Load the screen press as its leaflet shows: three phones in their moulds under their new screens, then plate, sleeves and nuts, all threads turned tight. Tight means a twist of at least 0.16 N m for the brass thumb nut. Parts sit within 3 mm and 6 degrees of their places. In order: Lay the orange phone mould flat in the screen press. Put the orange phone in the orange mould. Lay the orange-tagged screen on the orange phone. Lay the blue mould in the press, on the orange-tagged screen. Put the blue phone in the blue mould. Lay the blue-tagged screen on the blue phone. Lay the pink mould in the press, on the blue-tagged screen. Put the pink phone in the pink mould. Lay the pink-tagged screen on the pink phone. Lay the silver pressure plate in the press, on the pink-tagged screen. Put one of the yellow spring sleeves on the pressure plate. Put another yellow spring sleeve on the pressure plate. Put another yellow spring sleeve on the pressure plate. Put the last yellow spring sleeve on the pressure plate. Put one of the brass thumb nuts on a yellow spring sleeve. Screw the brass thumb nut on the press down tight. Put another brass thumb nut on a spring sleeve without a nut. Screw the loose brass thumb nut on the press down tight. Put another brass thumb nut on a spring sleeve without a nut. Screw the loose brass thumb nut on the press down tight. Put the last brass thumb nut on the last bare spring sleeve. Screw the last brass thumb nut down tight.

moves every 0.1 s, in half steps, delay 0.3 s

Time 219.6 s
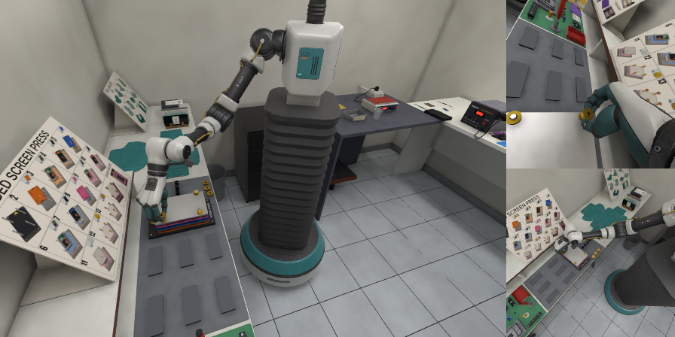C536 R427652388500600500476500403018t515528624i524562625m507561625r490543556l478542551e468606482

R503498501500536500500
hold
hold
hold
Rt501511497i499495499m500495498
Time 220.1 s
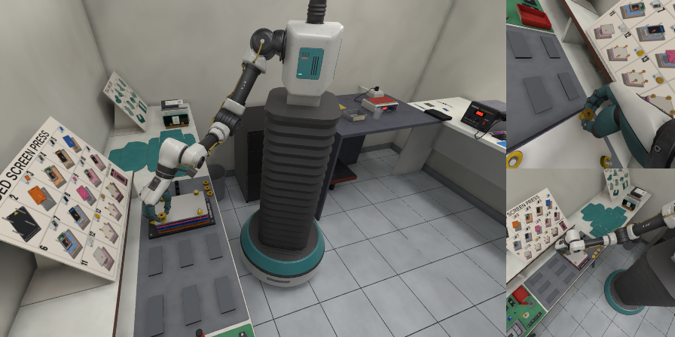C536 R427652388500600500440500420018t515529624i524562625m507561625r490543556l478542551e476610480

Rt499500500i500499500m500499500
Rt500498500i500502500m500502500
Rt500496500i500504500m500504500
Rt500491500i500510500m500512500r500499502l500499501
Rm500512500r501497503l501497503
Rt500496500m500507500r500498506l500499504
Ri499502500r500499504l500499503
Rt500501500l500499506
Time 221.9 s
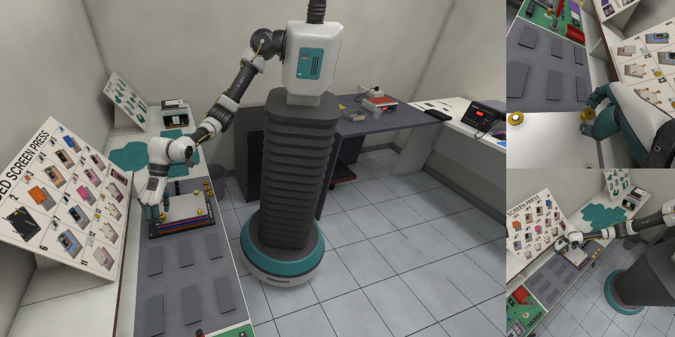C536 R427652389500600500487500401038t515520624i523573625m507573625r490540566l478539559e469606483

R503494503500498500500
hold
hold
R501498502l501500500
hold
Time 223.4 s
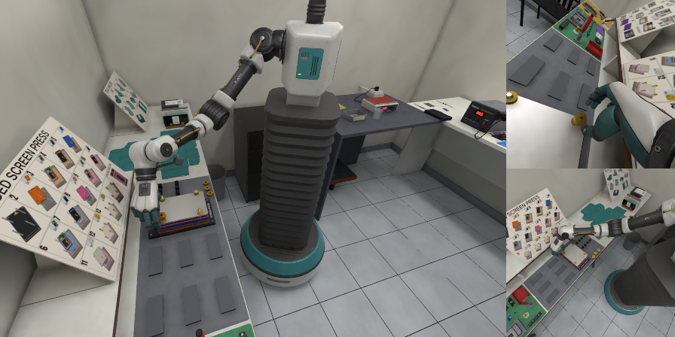C536 R425652384499600500514500401039t511519624i523573625m507573625r490540566l479539559e465598473

R521496468t507508500
R508494456t505511499
R483492459t501514499
R452492474t496513499
R444496502t494507499
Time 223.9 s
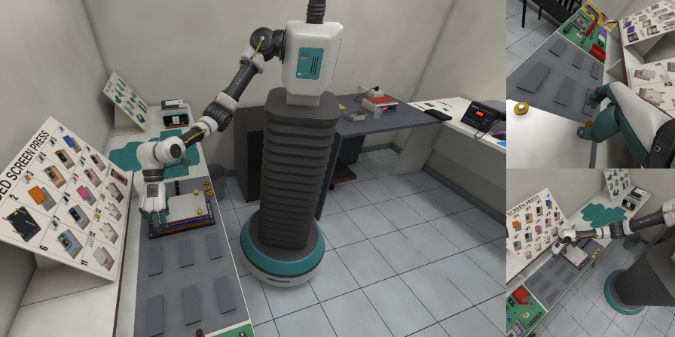C536 R431652382500600500514500401046t520512625i523573625m507573625r490540566l479539559e468601473

R469498534t496500500
R507498549t497495500
R527496545t498494501
R535496523t500494501
R537498509t504495501
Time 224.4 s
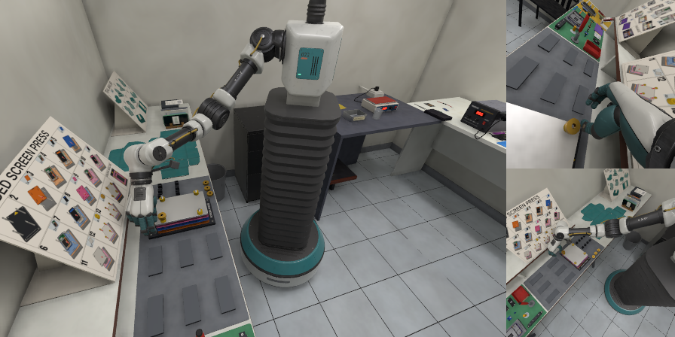C536 R423653380500600500514500401032t516526624i523573625m507573625r490540566l479539559e466594466

R537498494t507498500
R531498481t508502500
R520496467t507505500
R504492456t504508500
R483492457t501510499
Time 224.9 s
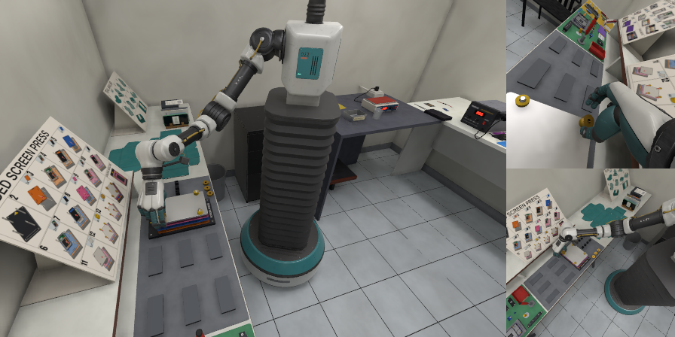C536 R429653385499600500514500401045t513514625i523573625m507573625r490540566l479539559e466601476

R454492473t496511499
R444494502t494508499
R465498534t492503500
R504500547t495498500
R526498543t497496501
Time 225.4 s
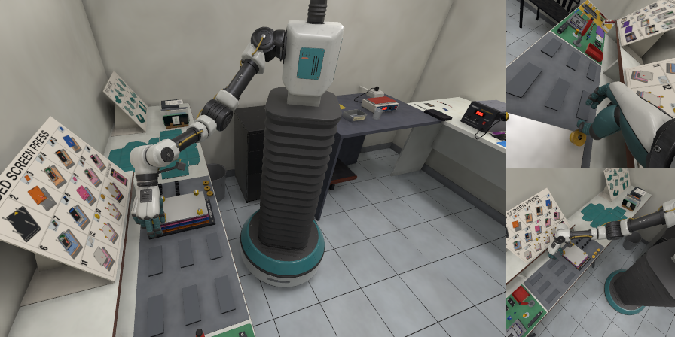C536 R426652377500600500514500401034t522524624i523573625m507573625r490540566l479539559e468595465

R534496526t500493501
R537496509t504493501
R536496492t506497500
R530496479t507501500
R518496467t507505500
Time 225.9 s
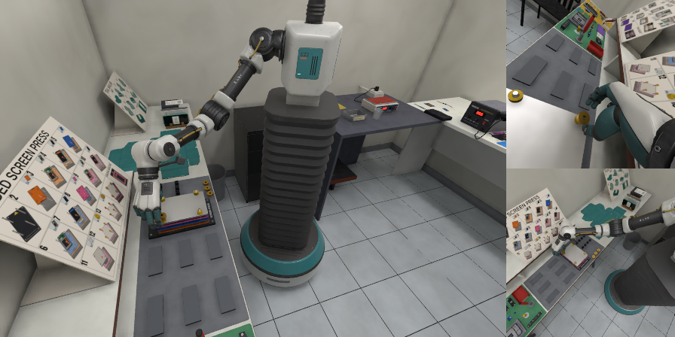C536 R426653385499600500514500401039t510519624i523573625m507573625r490540566l479539559e465600475

R506494455t505508500
R483492457t501511500
R453492471t496512499
R440492504t494508499
R452492544t492502499
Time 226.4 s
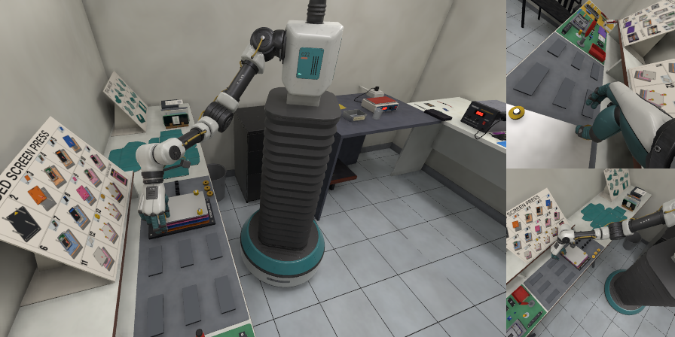C536 R431653379500600500514500401044t522514625i523573625m507573625r490540566l479539559e469600471

R490492564t495498500
R529490562t497496501
R544490539t499496501
R534492517
hold
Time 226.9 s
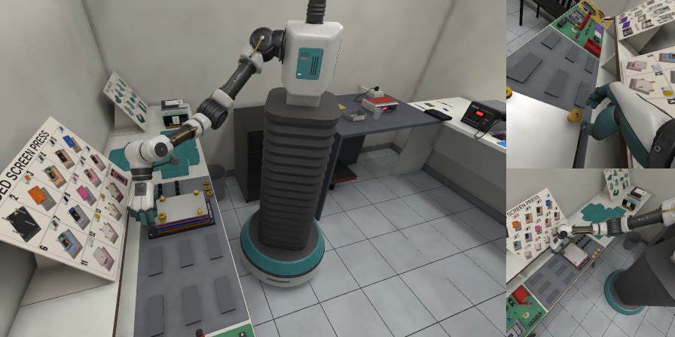C536 R422652385500600500514500401034t515524624i523573625m507573625r490540566l479539559e464597471

hold
hold
hold
R501496502
R491498495
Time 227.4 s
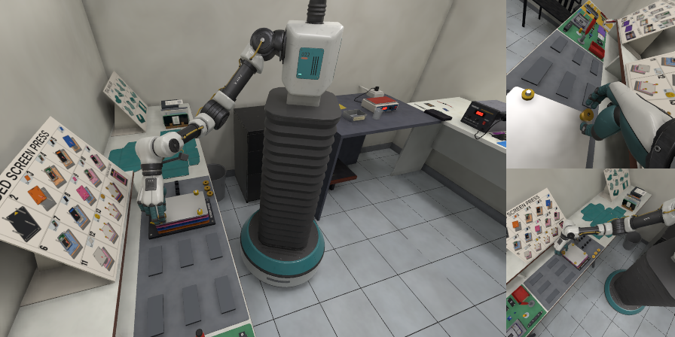C536 R427651389500600500514500401037t515521625i523573625m507573625r490540566l479539559e464602480

R470500479
R468502469
R491502471
R518500487
R529496506
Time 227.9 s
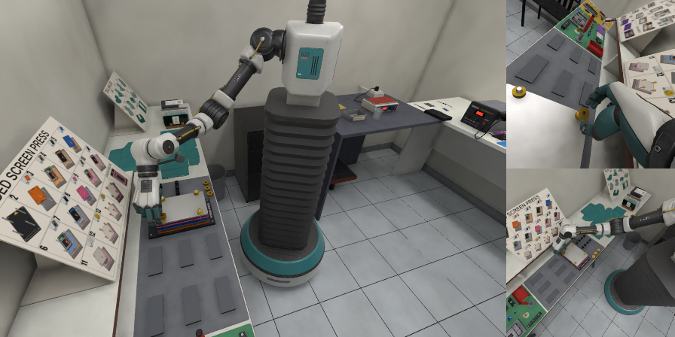C536 R423652386500600500514500401037t515521625i523573625m507573625r490540566l479539559e463600477

R532494516
R536496512
R536496497t506501500
R531498481t507504500
R521496468t507507499
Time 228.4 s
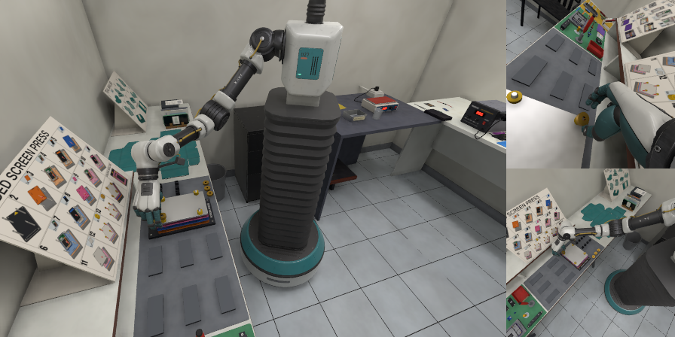C536 R426653385499600500514500401040t510518625i523573625m507573625r490540566l479539559e465600474

R507494457t505511499
R481492458t501513499
R452492474t496512499
R444496504t494506499
R472498535t496499500
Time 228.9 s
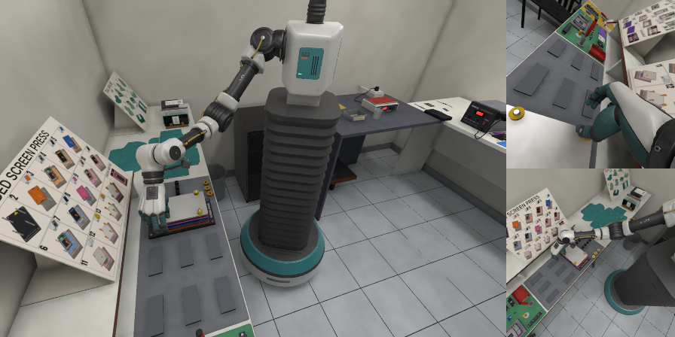C536 R431653379500600500514500401041t522517624i523573625m507573625r490540566l479539559e469600470

R507500549t497496501
R527496545t498495501
R536496525t501495501
R536498507t504495501
R536498492t506498500
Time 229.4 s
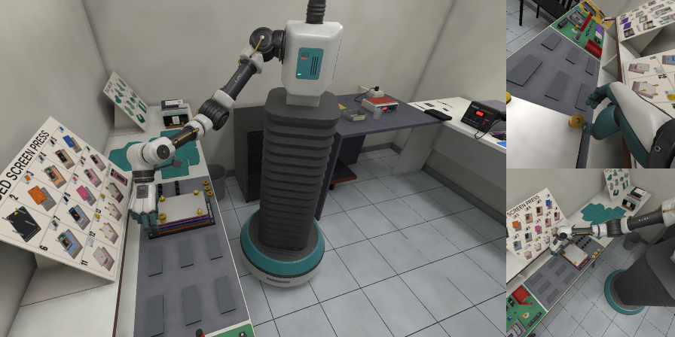C536 R424653383499600500514500401034t513525624i523573625m507573625r490540566l479539559e465597470

R528496480t507502500
R528496474t506505499
R528492476t505509499
R524492495t501510499
R509490529t499506500
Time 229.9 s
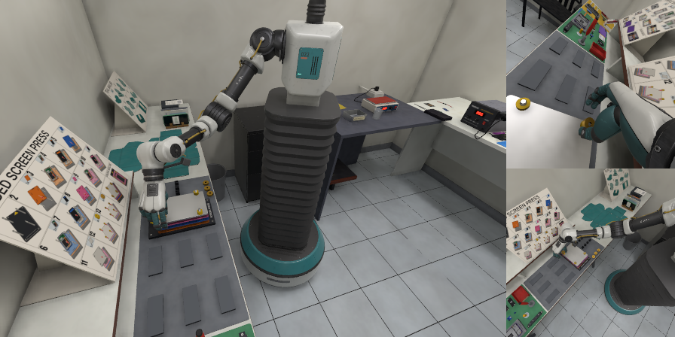C536 R430653384500600500514500401046t516512625i523573625m507573625r490540566l479539559e467602475

R484492551t497501500
R455494545t497499500
R440500517t498498500
R445502481
R468500464
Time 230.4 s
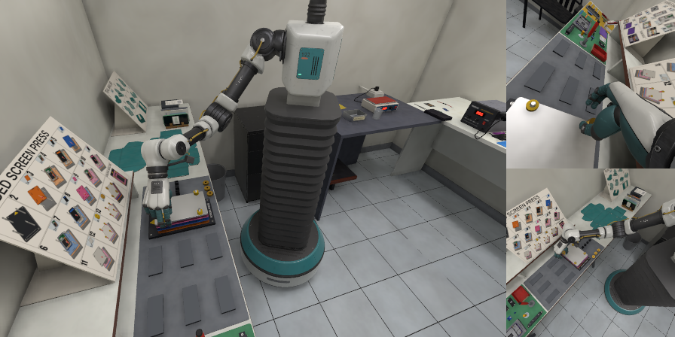C536 R431652387500600500514500401036t517522624i523573625m507573625r490540566l479539559e467604479

R501498469
R521498488
R532498507
R532496516
R535496510
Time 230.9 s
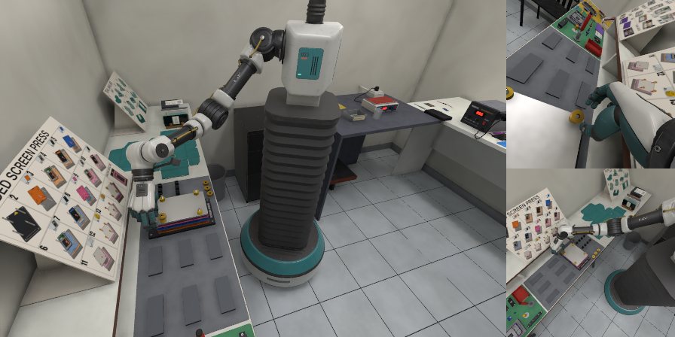C536 R423653383500600500514500401038t515520624i523573625m507573625r490540566l479539559e464597471

R533496496t505503500
R531496481t506505500
R528494474
R530494475t504511500
R522492496t501512499
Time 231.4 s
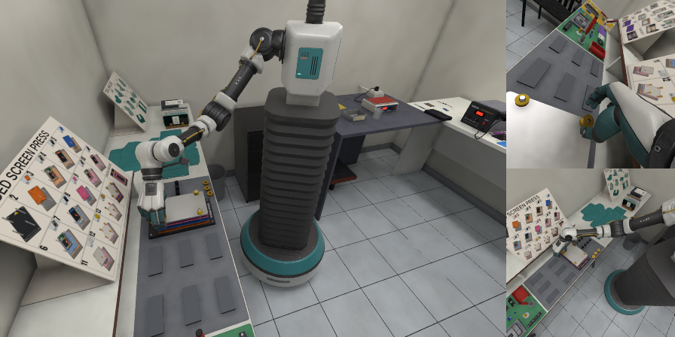C536 R429653385500600500514500401044t513514624i523573625m507573625r490540566l479539559e466601475

R510490531t499506499
R483492554t497499500
R456494547t497496500
R440498517
R443500482t499498500
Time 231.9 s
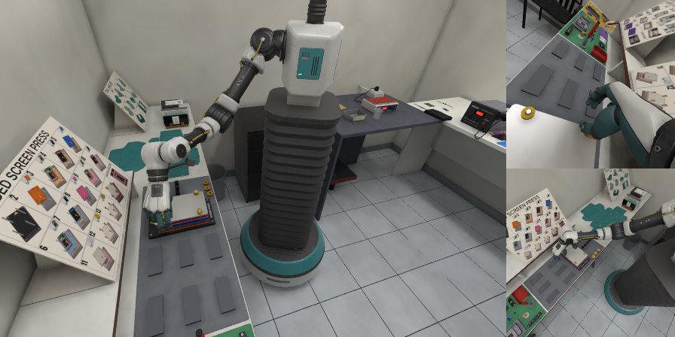C536 R433652384500600500514500401034t518524624i523573625m507573625r490540566l479539559e469603476

R469502466
R501500469
R522498485
R531496505
R532494516
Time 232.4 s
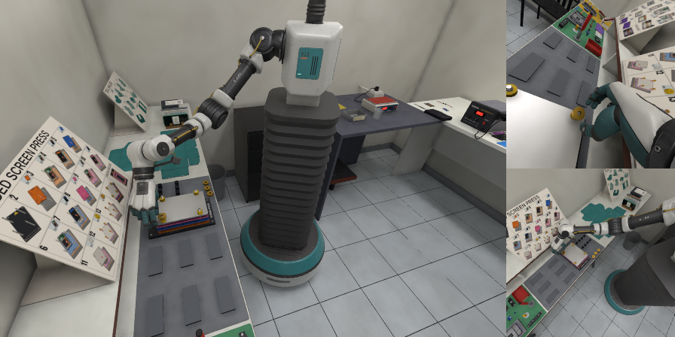C536 R422653384500600500514500401038t515520624i523573625m507573625r490540566l479539559e463597473

R534496511t505501500
R534496497
R531496481t508504500
R529496473t506508500
R530492475t505511500
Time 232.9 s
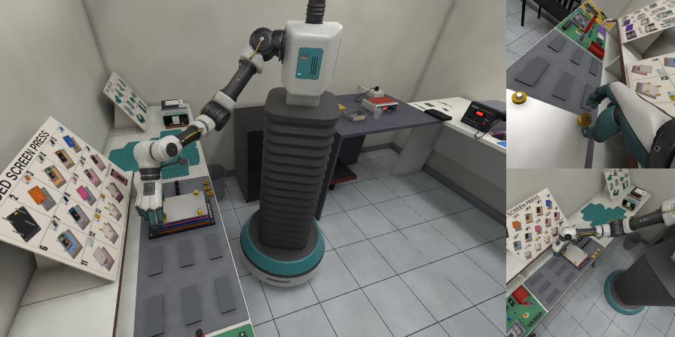C536 R427653385499600500514500401043t510516624i523573625m507573625r490540566l479539559e466601475

R526490495t502514499
R508490532t499506499
R485492553t497499500
R464490545
R460490523t498497500
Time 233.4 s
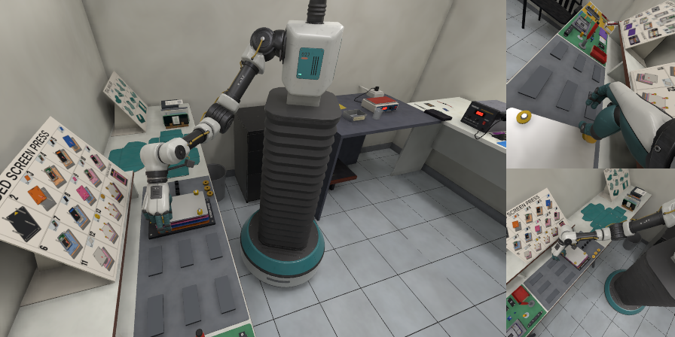C536 R434652381500600500514500401035t519523624i523573625m507573625r490540566l479539559e469602473

R474494505
Rt499499500
hold
hold
hold
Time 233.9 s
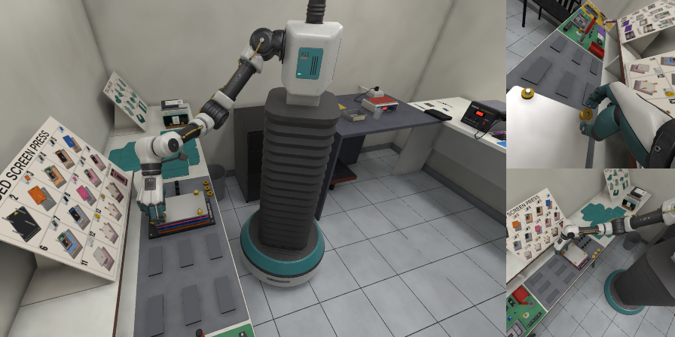C536 R427651389500600500514500401037t516521624i523573625m507573625r490540566l479539559e464602480

hold
R502496504
hold
hold
hold
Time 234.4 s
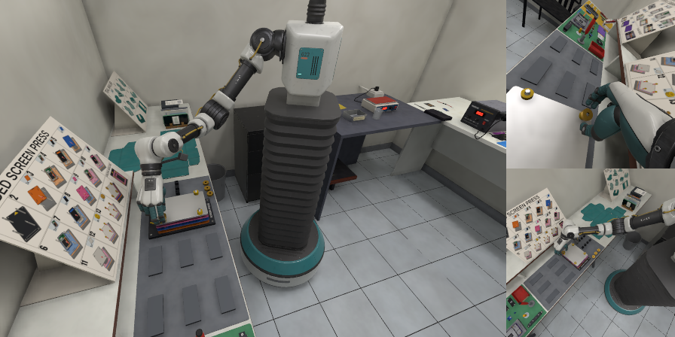C536 R427651389500600500514500401038t515520624i523573625m507573625r490540566l479539559e464602480

R503504503t500511500i500489500m500489500
R505512502t500512500i500488500m500488500
Rt500512500i500488500m500488500
R503502503t500502499i500499499m499499499r500500499
Rt502516494i499495497m499494496r500500497l500501498
R502500504502504499500t503529487i498489495m499487493l500500497
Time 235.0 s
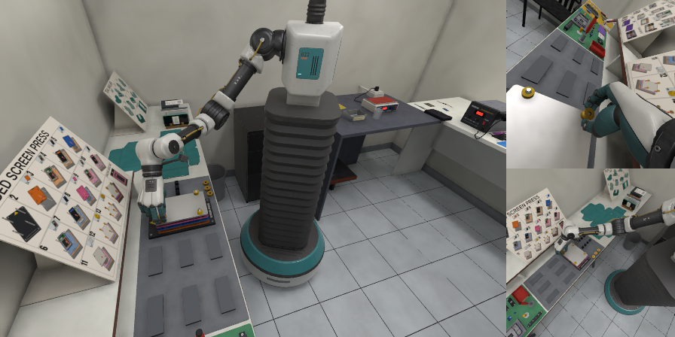C536 R427653389500600499514500401020t515529625i524564626m507565626r490540566l479539559e464602480

R503498501500528500500t504533485i498485494m499483492r500500497l501500497
R503496501500552500500t503526489i498486495m499484493r500500497l501501497
R503496501500568500500i498487496r500500497l501501498
R502496499500572500500t505529487i497486495m500481492r500500497l500500498
R500496500501574502500t507533485i497485495m500479491r500500497l500500498
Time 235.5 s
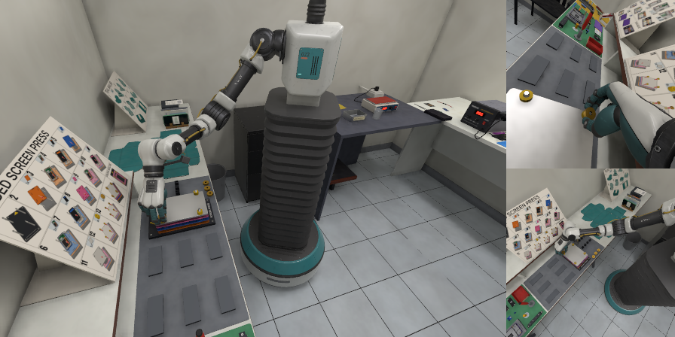C536 R427654389500600500503500400016t515533623i524562624m506566625r490540563l479539556e465603481

R501496502501572502500l500500498
R499496503501572502500t511534484r500501497l500501498
R497496503501574502500m497478490l500501498
R497496503501574502500t515533484i497489495
R498496505501574502500t517532485r500501499l500501499
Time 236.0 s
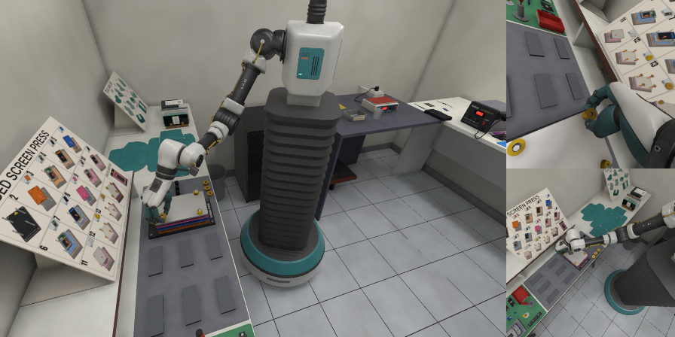C536 R428654388500600500446500416015t508532623i524559624m508567625r490540559l479540553e475610482

R496496506503574501500t519531486i497490496
R496496506503570501500
R495494509503548501500t524530486r499501499
Rt516529487i498495498m498477489
Rt501520491i499493497m498473487r499501499
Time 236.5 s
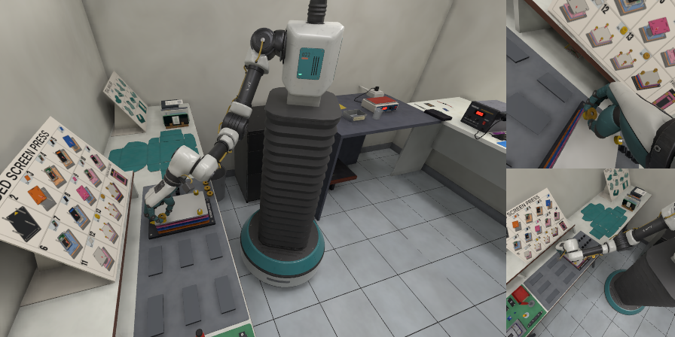C536 R428654387500600499408500461013t503534622i524556623m507567626r490541557l478541551e485610472

Rt494511495i498489496m498482493
R509498514t492509496i498489496m499485494
R510500513502498499500t492506498i498492497m502488495r500500501
R509500514502492499500t493491504i500501500m500497498r500500503l501498502
R509500514504480498500t490475507i501512501m500508500r501498508l500499505
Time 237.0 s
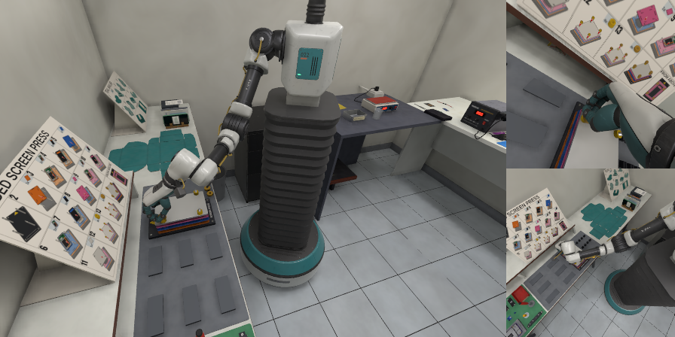C536 R426653387499600499403499476000t527551617i523556624m504561625r490542556l478542551e486608467

R508500512504468498500t489468507i501515501m500512500l500498505
R508502512504448498500t487463508m501512501r500499503
R506510513504428498500t485465505m500506500r500500502l500500502
R500504504499414498500t490482501m500501500r500500502l501500502
R500498500499408498500t498500500r500500502
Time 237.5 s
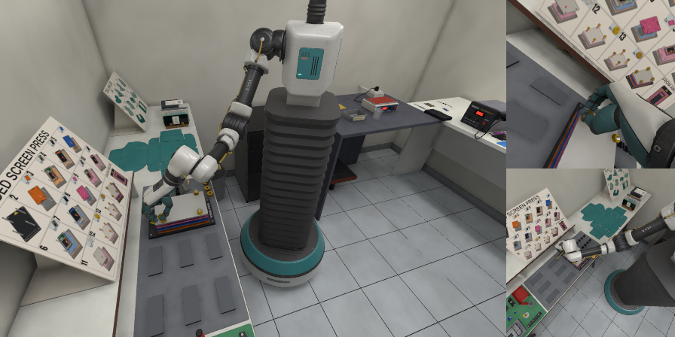C536 R427652387499600499408499461017t525538621i524569625m506570625r490540563l478540556e485609470

R503496501500406500500t502507500r500500502l500500502
R504494500500406500500t503508500l500500502
R503494501499408498500
R503492501497408499500
R503492501497426499500t500501500
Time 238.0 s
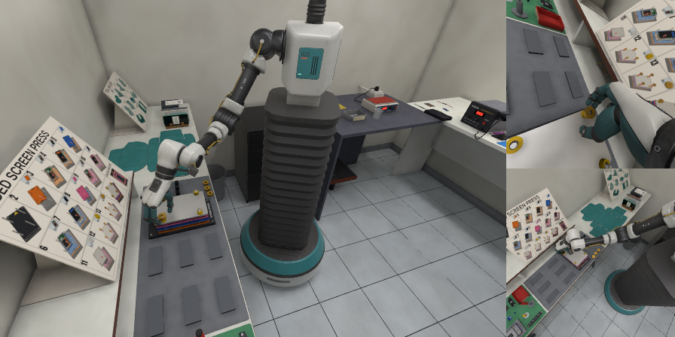C536 R427654389499600501458501409041t514517624i524573625m506573625r490540566l478539559e475610482

R503492501497458499500
hold
hold
hold
Rt500512500i500488500m500489500
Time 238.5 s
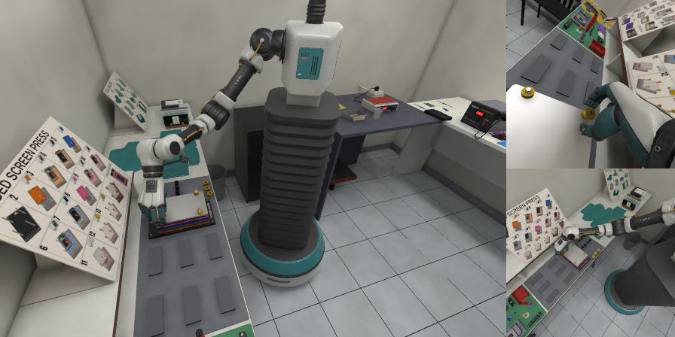C536 R427654389500600500514500401038t515520624i524573625m506573625r490540566l479539560e464602480

hold
Rt500512500i500488500m500488500
Rt500502499i500500499m500500499
Rt501514495i499495497m500495496r500500497l500500498
Rt503526489i498490495m499489494l501500497
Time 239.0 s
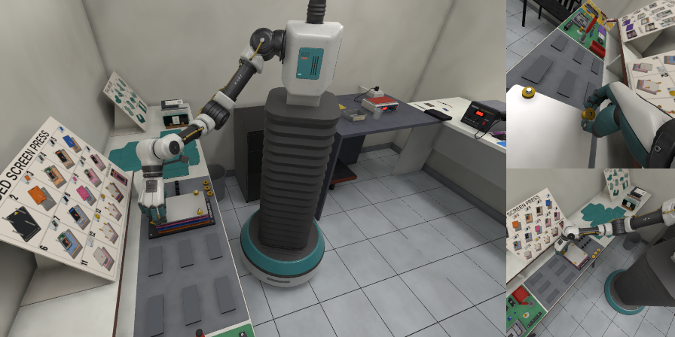C536 R427653389500600500514500401021t515529625i524564626m506566626r490540566l479539560e464602480

Rt504533485i497485494m499484492r500500497
Ri497485494m499483492r500500497l501501497
Rt505533485i497482494m500480492r500500497
Rr500500497l500500498
Rm500481492r500500497l500500498
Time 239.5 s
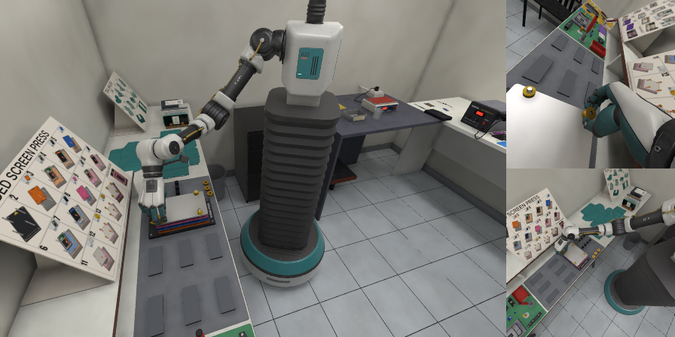C536 R427654389500600500514500401017t514532623i524563624m505566624r490540563l479539557e464602480

R503496501t505534484l500500498
R503496501500514500500r500501497l500501498
R503496501500540500500
R503496501500562500500
R502496499500572500500t508534484r499501499l500501498
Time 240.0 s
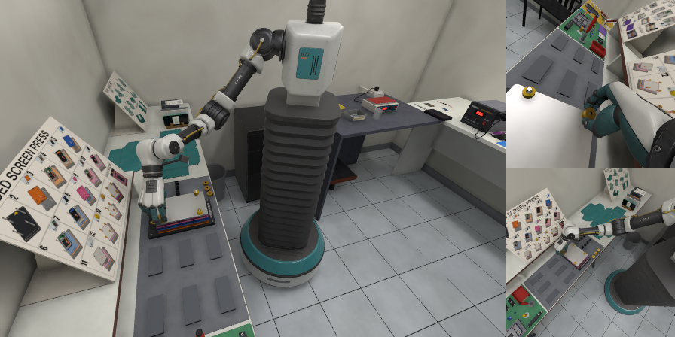C536 R427654389500600500513500401016t514532624i524561625m505565625r491540559l479540553e464602480

R498496501501572502500
R496496502501572502500t505532485i497488495m500480491r499501499
R495496503501572502500t505531485i498490496r500501499
R493496503501574502500
R491496504501576502500t509530486i498492497
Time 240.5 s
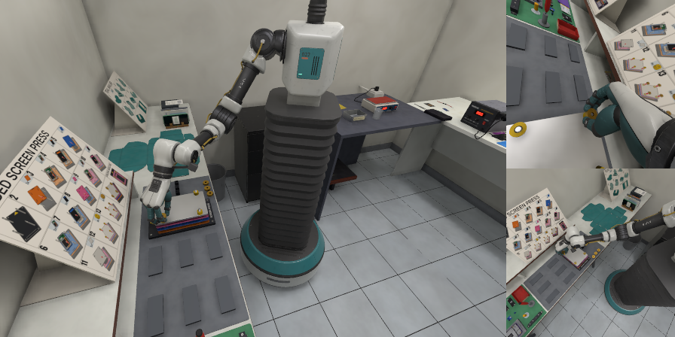C536 R429654388501600500462500407013t514533623i524557624m506566625r490542557l478542551e472608483

R491496509503574503500t500525489i498493498m498475489
R491498515505558502500i498492497m498481492
R495496518503534503500t497515493m497482493
Rt496509496i499490496m496485494
R497498521t496504498i499493497m497487495
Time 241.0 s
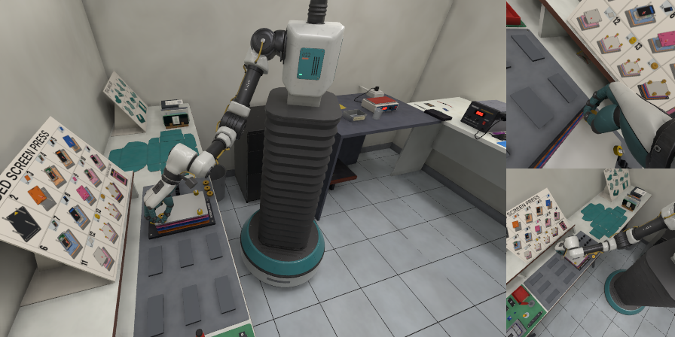C536 R428653386501600498417500445000t522549618i523555624m510563625r490543556l478542551e482611475

Rt496500501i499494498m497489496
Rt495498501i499495498m498490496r500501500
R497500521504496500500t494492503i500500499m499494497r500500502l500499501
R499502518504488500500t491481504i500509500m500503498r500499503l501498505
R501502517504474500500t490473505i501514501m499509499r500498508l501498508
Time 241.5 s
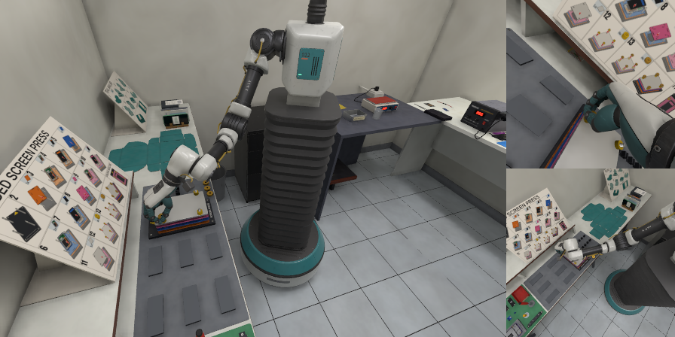C536 R428653386500600498412499453000t523548619i523557625m507564626r490543556l478542551e484610473

R503502516504460500500t488470506i501513501m499510500r500499505
R504504518504436500500t486466506i500508501
R500506515503414501500t486474502r500500502l500500502
R499498503500402500500t497495500
R502498499500400500500t501505500r500500502
